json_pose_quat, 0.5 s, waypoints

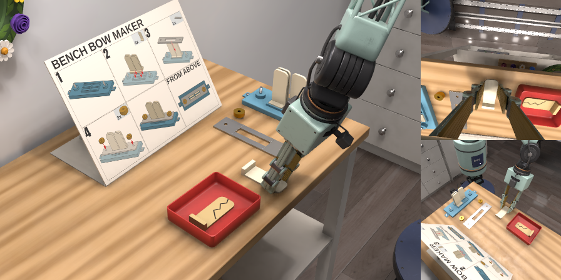R 753 -123 29, 10 -33 -94, 96 29 0, 41. Base. Camera 1419 653 881, -43 -68 -60, -85 53 1
{"arm": {"position": [0.753, -0.123, 0.029], "rotation": [0.141, 0.585, 0.791, -0.106], "gripper": 0.041}, "base": [0.000, 0.000, 0.000]}

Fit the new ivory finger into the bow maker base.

{"arm": {"position": [0.746, -0.130, 0.099], "rotation": [-0.056, 0.435, 0.891, -0.113], "gripper": 0.031}}
